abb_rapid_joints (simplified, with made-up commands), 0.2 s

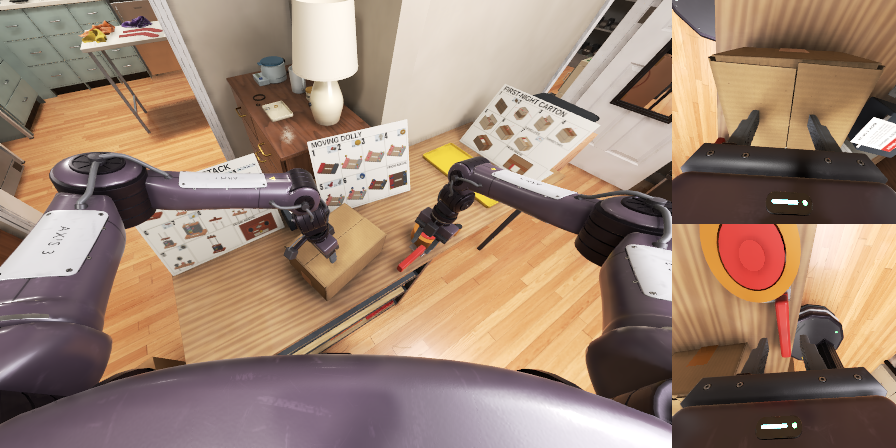R joints 76 43 -100 65 -71 12 -18, 512 -288 99, -15 19 -97, -76 -65 -1, 45. L joints 85 23 -108 95 -62 -11 113, 466 36 138, 11 -12 -99, 73 68 0, 70. Torso joints 798. Base. Head 0 54. Camera 129 -2 749, 58 0 -81, 0 -100 0
T_ROB_R: MoveAbsJ [75.5,42.7,-99.8,65.2,-71.5,11.9,-17.8], v10, fine, tool0;
T_ROB_R: g_MoveTo 44.9;
T_ROB_L: MoveAbsJ [84.5,23.3,-107.7,95.1,-62.1,-10.5,112.9], v10, fine, tool0;
T_ROB_L: g_MoveTo 69.9;
Set_torso [798.3];
Set_base [0.0,0.0,0.0];
Set_head [0.1,54.1];

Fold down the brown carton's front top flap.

T_ROB_R: MoveAbsJ [75.4,42.3,-99.9,64.5,-71.5,11.7,-17.5], v20, fine, tool0;
T_ROB_L: MoveAbsJ [84.2,23.2,-108.1,94.6,-61.8,-10.8,112.4], v20, fine, tool0;
T_ROB_L: g_MoveTo 69.5;
Set_head [-0.1,54.1];
